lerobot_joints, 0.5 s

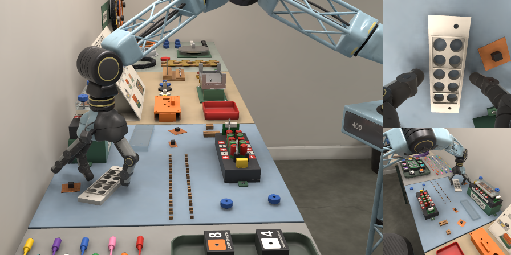R joints 45 60 52 81 -50 63 57, 818 -206 31, 0 0 -100, 75 -66 0, 75, tips 0 -50 176, 30 124 157, 0 48 178, -30 124 157. Torso joints 476. Camera 1043 862 558, -37 -86 -35, -92 39 0
{"j1.pos": 44.7, "j2.pos": 60.1, "j3.pos": 51.8, "j4.pos": 81.2, "j5.pos": -49.9, "j6.pos": 62.9, "j7.pos": 57.1, "grip.pos": 49, "thumb_x.pos": 0.0, "thumb_y.pos": -50.1, "thumb_z.pos": 175.8, "index_x.pos": 30.3, "index_y.pos": 124.4, "index_z.pos": 157.2, "middle_x.pos": 0.0, "middle_y.pos": 48.0, "middle_z.pos": 178.4, "ring_x.pos": -30.3, "ring_y.pos": 124.3, "ring_z.pos": 157.0, "t1.pos": 476.4}

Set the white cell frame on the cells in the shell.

{"j1.pos": 44.4, "j2.pos": 60.6, "j3.pos": 51.2, "j4.pos": 81.3, "j5.pos": -50.2, "j6.pos": 62.1, "j7.pos": 57.3, "grip.pos": 42, "thumb_x.pos": 0.0, "thumb_y.pos": -43.9, "thumb_z.pos": 175.8, "index_x.pos": 30.3, "index_y.pos": 124.1, "index_z.pos": 157.1, "middle_x.pos": 0.0, "middle_y.pos": 43.0, "middle_z.pos": 178.4, "ring_x.pos": -30.3, "ring_y.pos": 124.4, "ring_z.pos": 156.9, "t1.pos": 476.5}
